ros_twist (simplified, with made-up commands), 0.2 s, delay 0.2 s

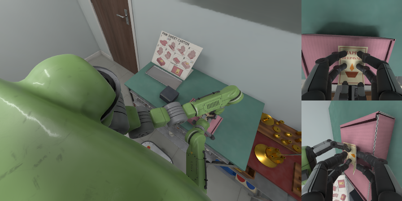R 485 -94 904, 82 -8 -57, -56 5 -82, 19, tips 19 -17 147, 18 18 147, -18 17 147, -18 -18 147. L 550 -94 890, 2 0 -100, -7 -100 0, 23, tips 19 20 147, 18 -19 147, -18 -20 147, -18 20 147. Base. Camera 80 42 1563, 38 31 -87, 64 -77 0

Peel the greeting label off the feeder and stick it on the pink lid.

right_twist: {linear: {x: -0.007, y: 0.001, z: 0.005}, angular: {x: 0.00, y: 0.00, z: 0.00}}
right_gripper: {position: 0.020}
right_thumb: {thumb_x: 0.000, thumb_y: 0.000, thumb_z: 0.000}
right_index: {index_x: 0.000, index_y: -0.025, index_z: -0.003}
right_middle: {middle_x: 0.000, middle_y: 0.000, middle_z: 0.000}
right_ring: {ring_x: 0.000, ring_y: 0.000, ring_z: 0.000}
left_twist: {linear: {x: 0.000, y: 0.000, z: 0.000}, angular: {x: 0.00, y: 0.00, z: 0.00}}
left_gripper: {position: 0.029}
left_thumb: {thumb_x: 0.000, thumb_y: 0.000, thumb_z: 0.000}
left_index: {index_x: 0.000, index_y: 0.000, index_z: 0.000}
left_middle: {middle_x: 0.000, middle_y: 0.000, middle_z: 0.000}
left_ring: {ring_x: 0.000, ring_y: 0.000, ring_z: 0.000}
cmd_vel: {linear: {x: 0.000, y: 0.000}, angular: {z: 0.00}}
